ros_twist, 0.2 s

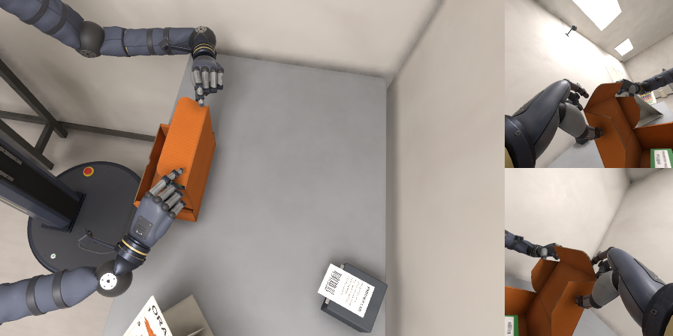R 539 -62 1019, 32 85 -43, 22 37 90, 47, tips 15 4 124, 15 89 125, 7 44 74, -10 40 66, -21 39 60. L 543 155 1022, 18 -89 -42, -26 37 -89, 48, tips 15 -4 125, 15 -90 125, 6 -43 74, -10 -40 66, -21 -39 60. Base. Camera 739 -309 1732, -5 41 -91, 98 18 2

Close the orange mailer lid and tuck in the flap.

right_twist: {linear: {x: -0.045, y: 0.003, z: -0.041}, angular: {x: 0.02, y: -0.49, z: 0.08}}
right_gripper: {position: 0.047}
right_thumb: {thumb_x: 0.000, thumb_y: 0.000, thumb_z: 0.000}
right_index: {index_x: 0.000, index_y: 0.000, index_z: 0.000}
right_middle: {middle_x: 0.000, middle_y: 0.000, middle_z: 0.000}
right_ring: {ring_x: 0.000, ring_y: 0.000, ring_z: 0.000}
right_little: {little_x: 0.000, little_y: 0.000, little_z: 0.000}
left_twist: {linear: {x: -0.021, y: -0.036, z: -0.025}, angular: {x: -0.02, y: -0.26, z: -0.05}}
left_gripper: {position: 0.047}
left_thumb: {thumb_x: 0.000, thumb_y: 0.000, thumb_z: 0.000}
left_index: {index_x: 0.000, index_y: 0.000, index_z: 0.000}
left_middle: {middle_x: 0.000, middle_y: 0.000, middle_z: 0.000}
left_ring: {ring_x: 0.000, ring_y: 0.000, ring_z: 0.000}
left_little: {little_x: 0.000, little_y: 0.000, little_z: 0.000}
cmd_vel: {linear: {x: 0.000, y: 0.000}, angular: {z: 0.00}}
